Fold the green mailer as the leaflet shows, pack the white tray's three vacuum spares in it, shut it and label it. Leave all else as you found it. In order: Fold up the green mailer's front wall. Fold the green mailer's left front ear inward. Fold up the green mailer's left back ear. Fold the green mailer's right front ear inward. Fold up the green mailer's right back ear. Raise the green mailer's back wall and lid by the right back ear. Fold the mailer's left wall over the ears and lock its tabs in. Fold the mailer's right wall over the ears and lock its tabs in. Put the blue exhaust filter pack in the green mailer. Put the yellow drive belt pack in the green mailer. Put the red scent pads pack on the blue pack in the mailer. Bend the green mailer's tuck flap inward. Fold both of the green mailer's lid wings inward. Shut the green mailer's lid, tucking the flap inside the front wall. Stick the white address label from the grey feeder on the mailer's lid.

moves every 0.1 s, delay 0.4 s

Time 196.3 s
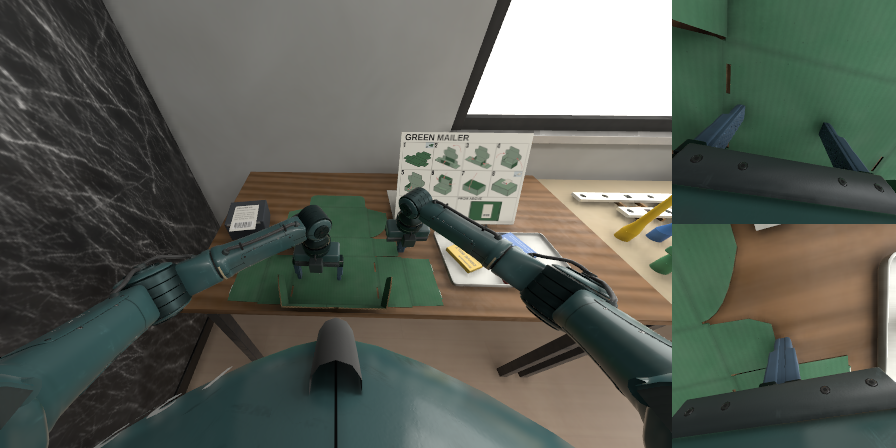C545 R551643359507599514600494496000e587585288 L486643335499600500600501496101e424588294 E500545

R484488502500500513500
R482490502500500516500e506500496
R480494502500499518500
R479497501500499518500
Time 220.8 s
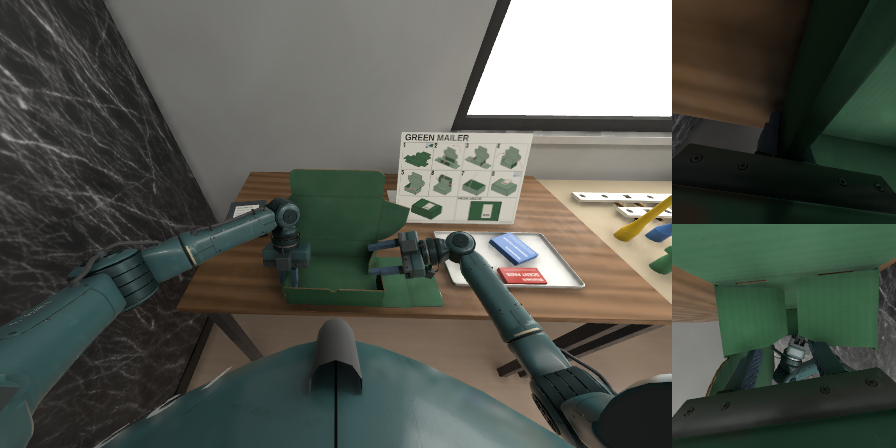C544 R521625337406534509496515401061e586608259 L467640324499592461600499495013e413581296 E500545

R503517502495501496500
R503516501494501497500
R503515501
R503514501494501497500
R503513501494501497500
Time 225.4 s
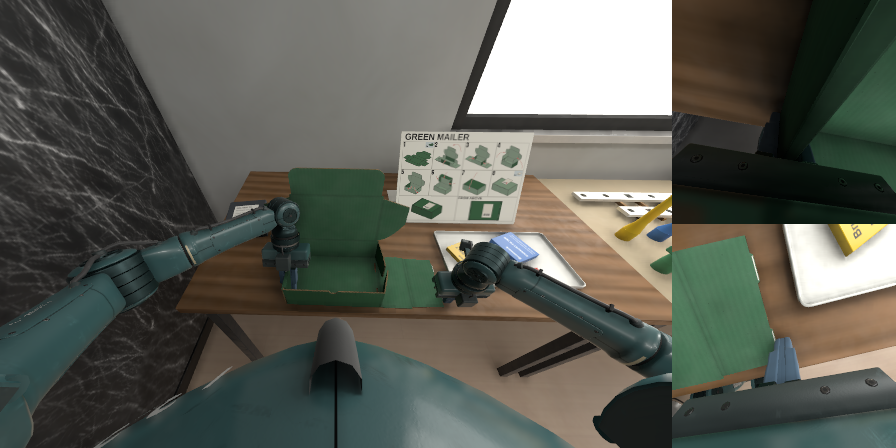C545 R572643317507598516600493494000e617584251 L467639323499591459600499495013e413581295 E500545

R484486503501500511500
R481488502500500513500
R479490502500500516500
R479494502501500519500e505494491
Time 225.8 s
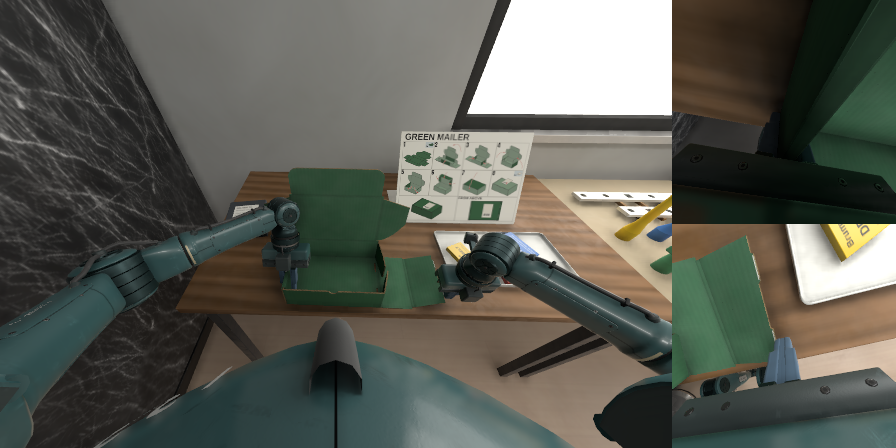C545 R570636317503599517600498495000e619582252 L467639323499591459600499495013e413581295 E500545

R481500502501499520500e506494489
R487502502500500519500
R490505503500500519500
R492508503500500519500
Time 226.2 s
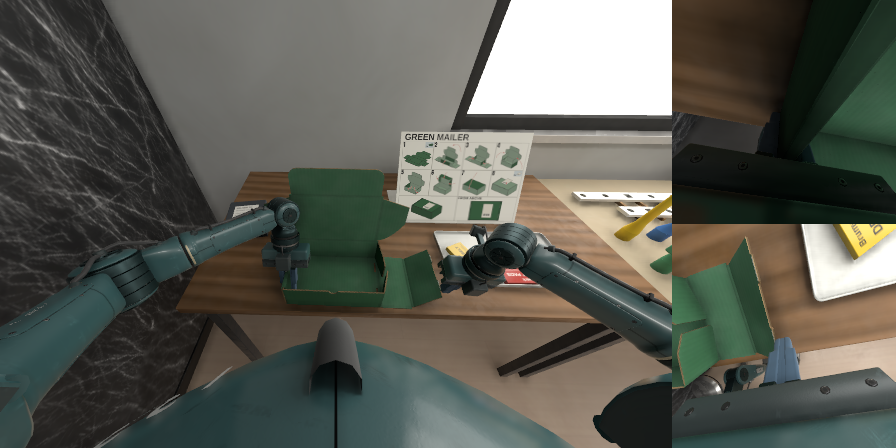C545 R566629317487597518599515494000e620579250 L467640323499591459600499495013e413581295 E500545

R493509502501500519500
R493510502501500519500
R492509502501500518500
R490506502500501515500
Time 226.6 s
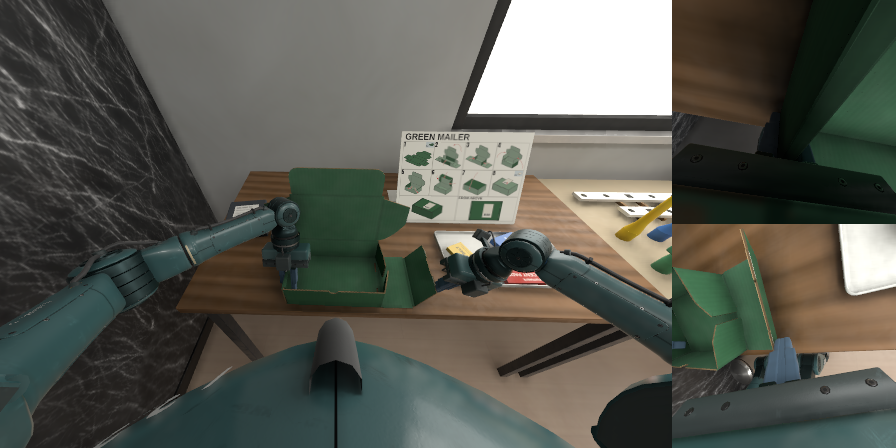C545 R560630318460590519591541495000e623577245 L467639323499591459600499495013e413581295 E500545

R490499502500501509500
R489493501500500504500
R489489501
R489489501
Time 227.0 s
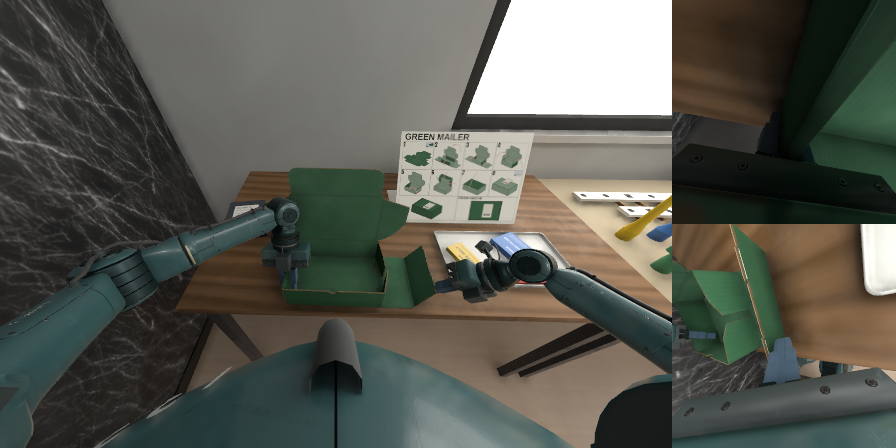C545 R557633318437575520576564496000e622580240 L467639323499591459600499495013e413581295 E500545

R488489501
R487490501
R486490501
R487491501
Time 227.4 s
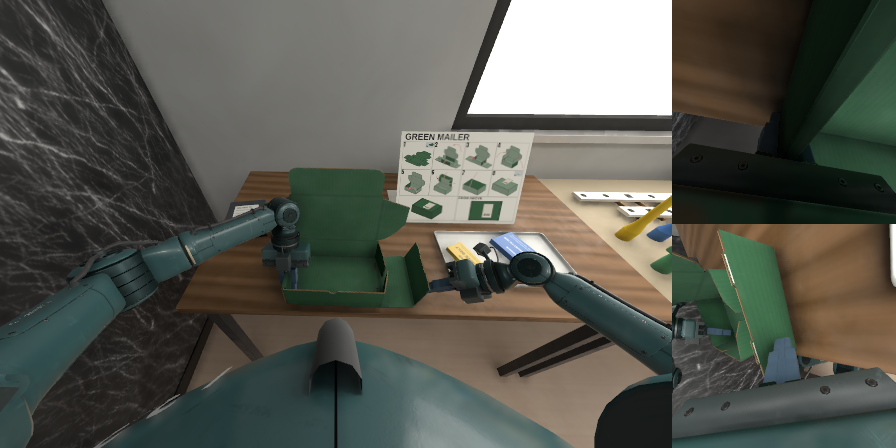C545 R554631318431570521571571496000e622581239 L467639323499591459600499495013e413581295 E500545

R492494501
R496498501
hold
hold
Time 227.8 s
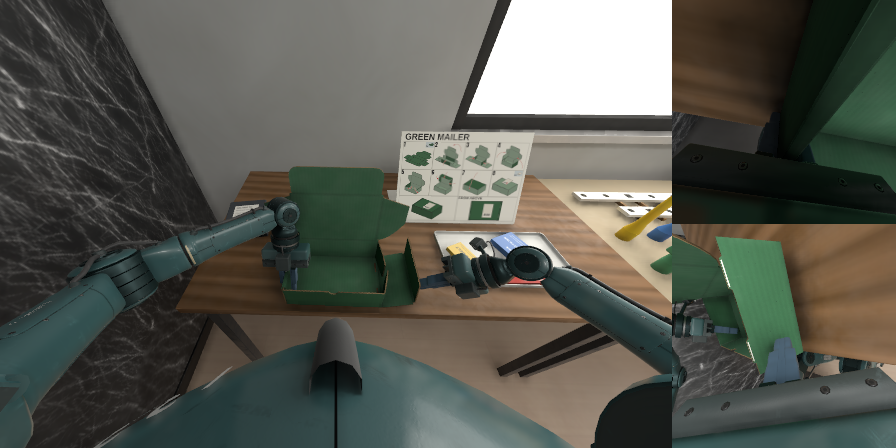C545 R549626319431570521571571496000e622581241 L467639323499591459600499495013e413581295 E500545

hold
R496500502
R493499503500499500514
R492500503
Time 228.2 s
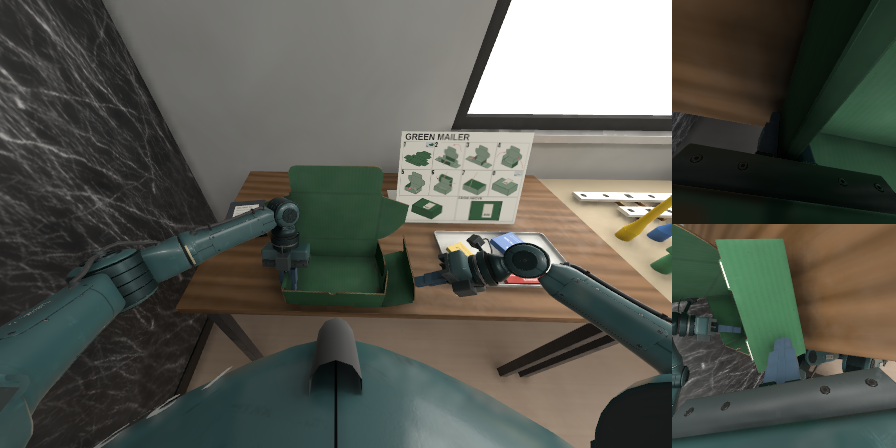C545 R548625319431570521571571496000e621581242 L467639323499591459600499495013e413581295 E500545

R493501503500500501525
R495501503
R496502503500500501521
R494501504
R491500503499500500519
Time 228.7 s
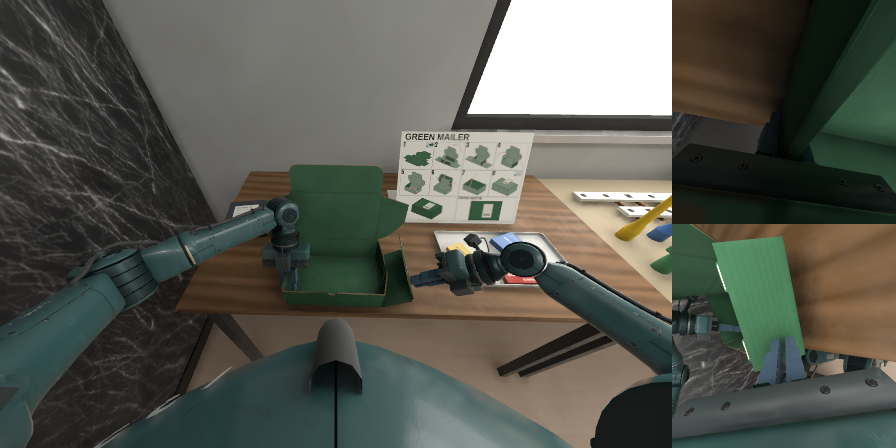C545 R546624319431570521571571497011e621582243 L467639323499591459600499495013e413581295 E500545

R487498503
R484498503500500500518
R483499503500500499500
R482501503498499499500
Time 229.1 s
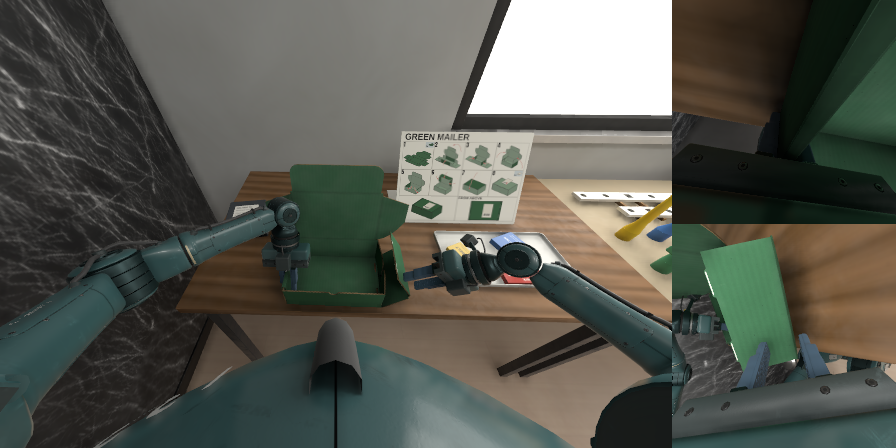C545 R544624319430568520569572497041e619584243 L467639323499591459600499495013e413581295 E500545

R483502503
R483503503498499499500
R483504502498498498500
R483504502497498497496
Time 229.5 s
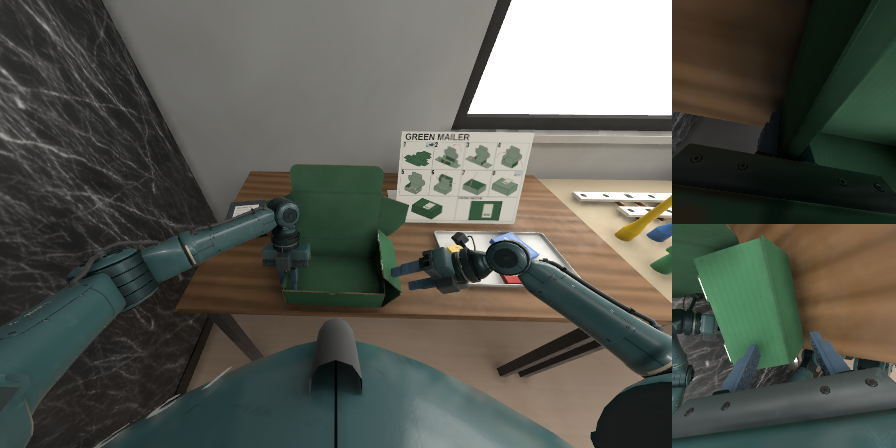C545 R538623320430568520569572497068e617586246 L467639323499591459600499495013e413581295 E500545

R486504502496497492500
R488505502495497486497
R489505502495496483500
R490505502495497484500
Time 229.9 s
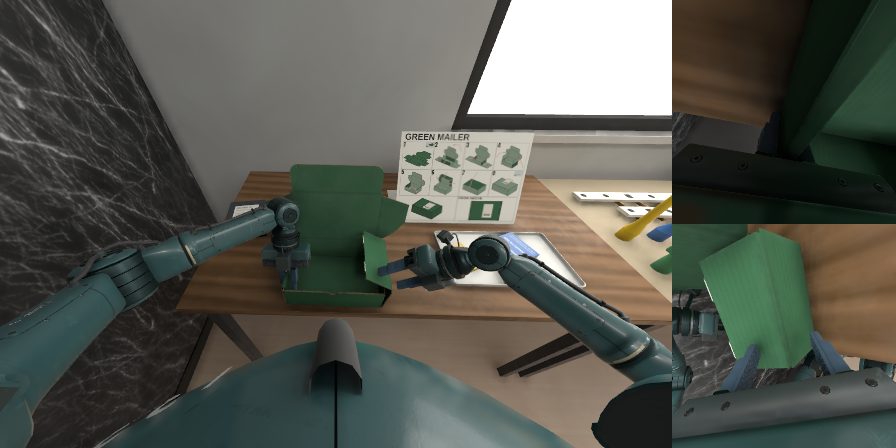C545 R531624321430570517570571497068e613590251 L467639323499591459600499495013e413581295 E500545

R494503501497498490500
R497502501
R499502501500500499500
R499502501500500499497
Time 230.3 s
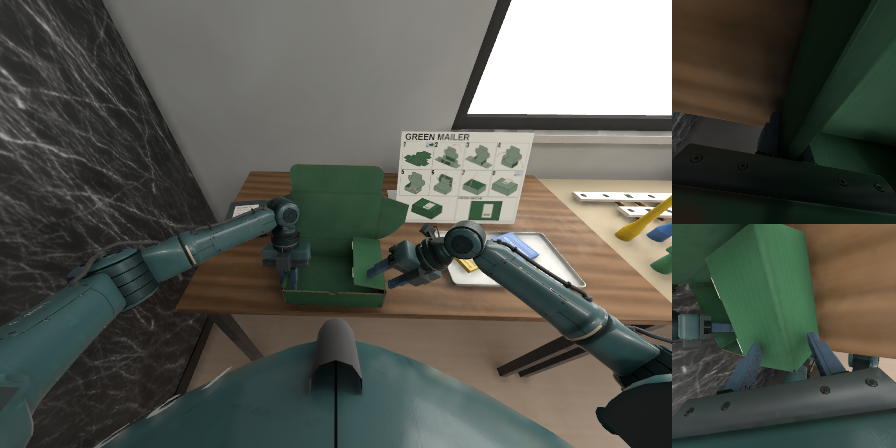C545 R525625321442581509581558496062e607592262 L467639323499591459600499495013e413581295 E500545

hold
hold
hold
R499504501496499493500
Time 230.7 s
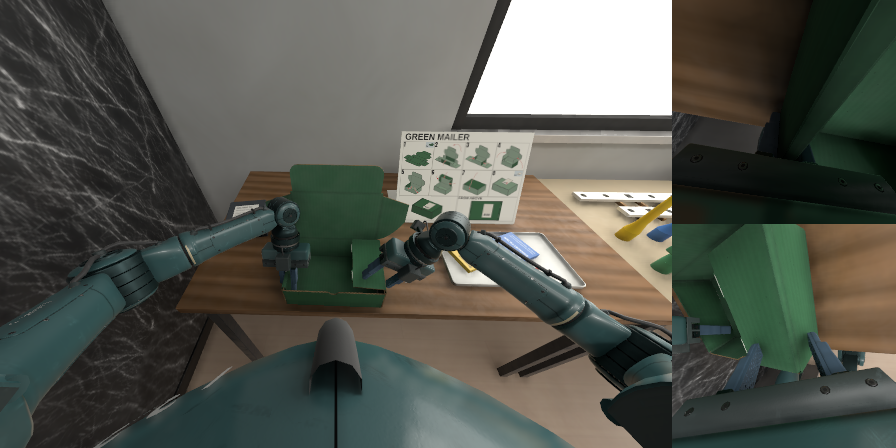C545 R524625321450586506586551496062e604592266 L467639323499591460600499495013e413581295 E500545

R498506502492499486500
R497507503491499483500
R498507503492499483496
R500507503491498483500
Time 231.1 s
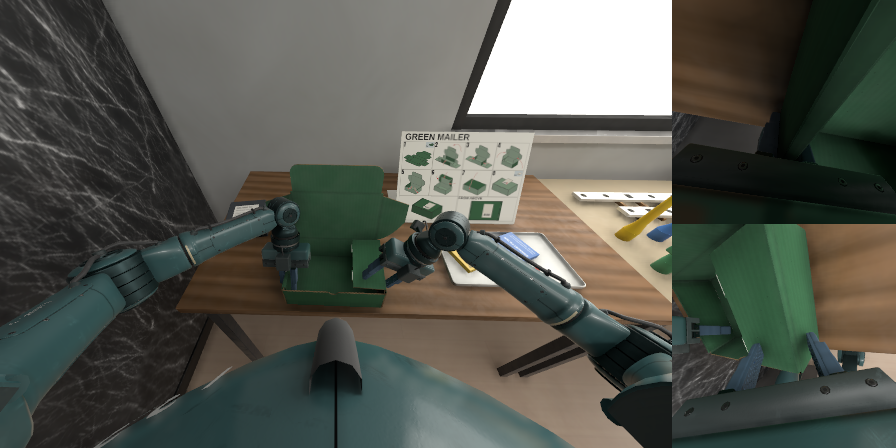C545 R524626321451587505587549496059e604592267 L467639323499591460600499495013e413581295 E500545

R501507502490498484494
R502507501490498485500
R502509500489498486496e481490520
R502513498487498490500e486487518
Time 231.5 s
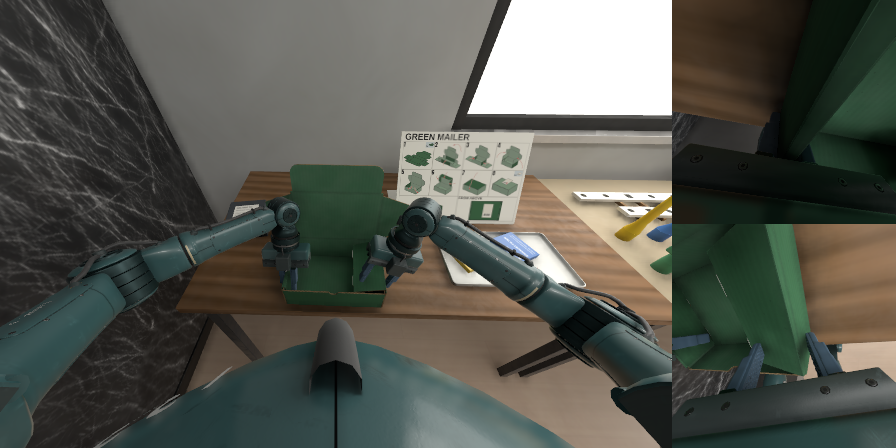C545 R523628322473596493596527493055e596591277 L467639323499591459600499495013e413581295 E500545

R503515497486498494494e489489514
R505513496485498497500e492491510
R505509495485499499487e494492509
R507505497489500500500e499492506
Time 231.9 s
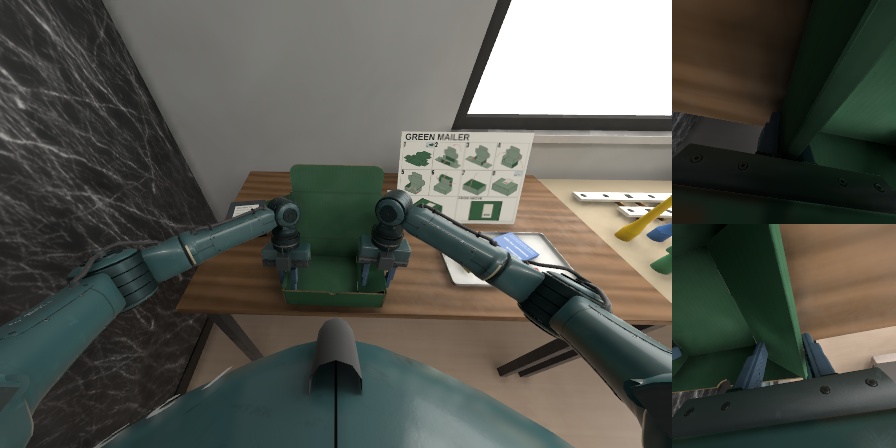C545 R524631321493597477600505493047e586588287 L467640323499591459600499495013e413581295 E500545

R508503498493500500500e502494503
R508503499496500500490e503497501
R506502499498500499484
hold
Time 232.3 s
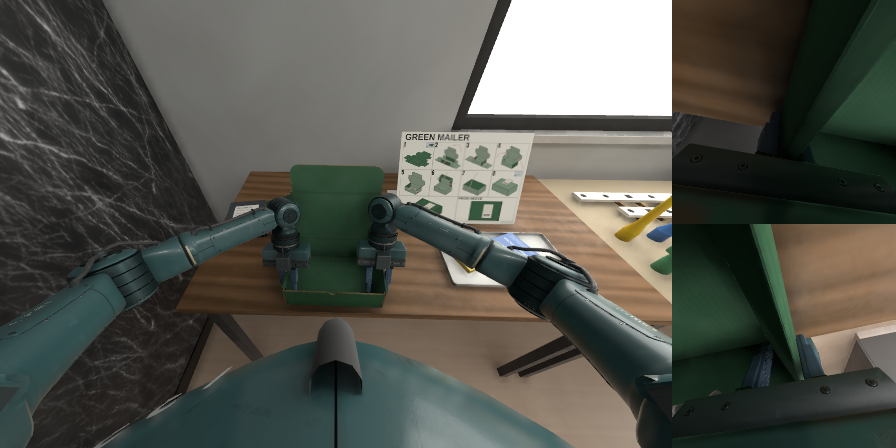C545 R526635319497590457600500494031e582583292 L467640322499591460600499495013e413581295 E500545

hold
hold
R501501500500500500496
hold
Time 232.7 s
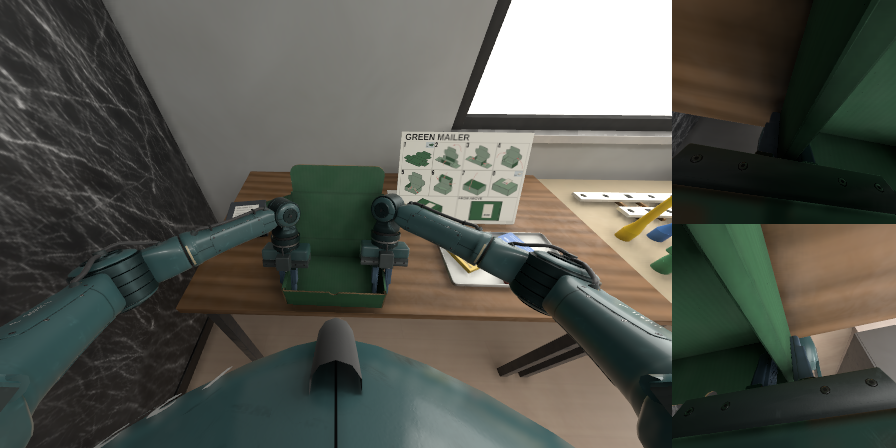C545 R527635319496588453600501494017e583582293 L467640322499591460600499495013e413581295 E500545

hold
hold
R502501500500500499497
R503501500500500499497e503496501
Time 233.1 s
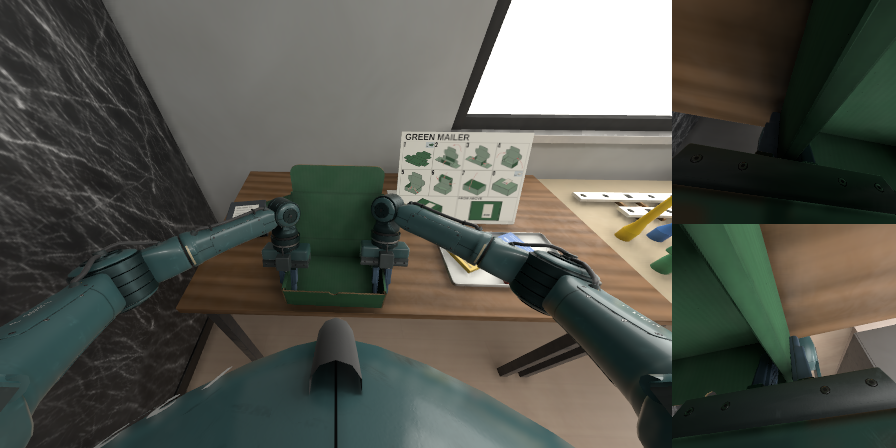C545 R527635319497588453600501494016e583582293 L467640322499591460600499495013e413581295 E500545

R502501501499500500497e503495501
R502501501499500500497
R502501501500500500497
R502501501500500499497
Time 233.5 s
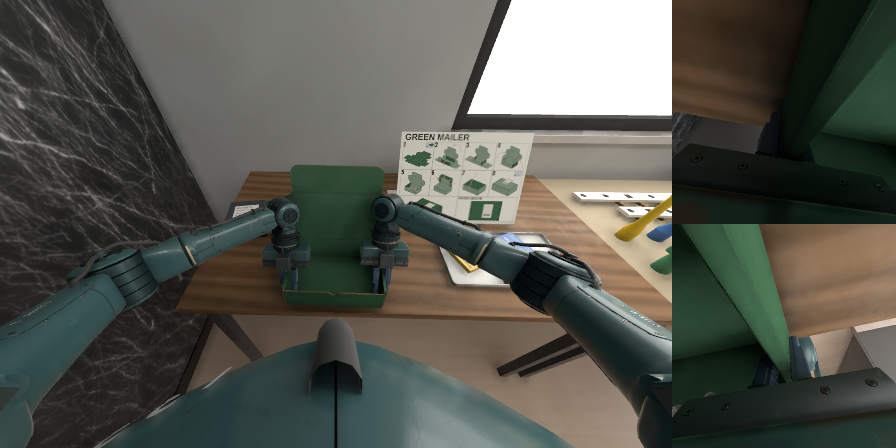C545 R528636319497588453600500494015e583582293 L467640322499591460600499495013e413581295 E500545

R502501501500500499497
R502501501500500500497
R501500501500500500497
R501500501500500500497
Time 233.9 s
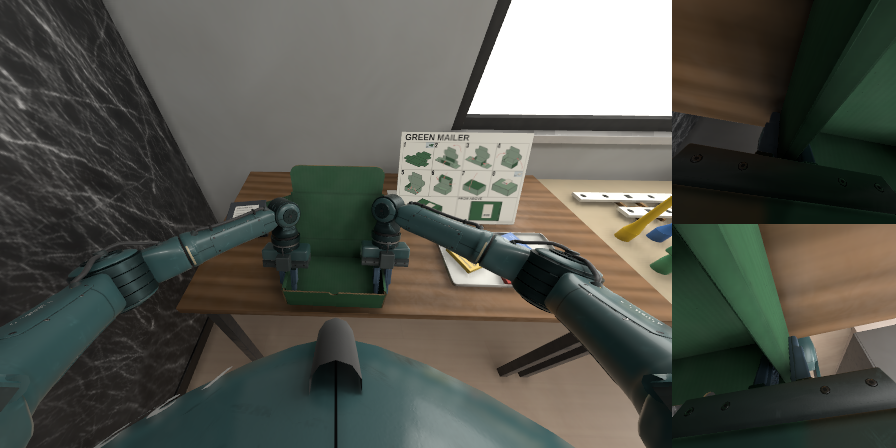C545 R528636319497588453600501495013e583581293 L467640322499591460600499495013e413581295 E500545

hold
R501501501500500500497
hold
hold
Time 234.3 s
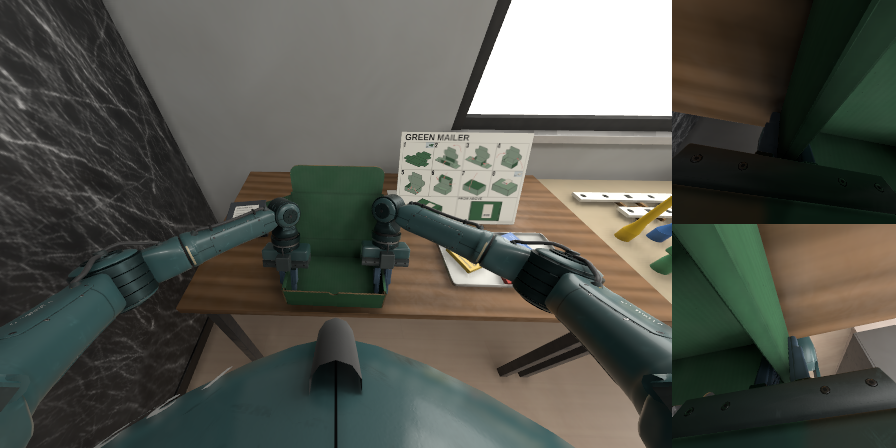C545 R528636319497588453600501495012e583581293 L467640322499591460600499495013e413581295 E500545

hold
R500501501500500500497
hold
R500500501
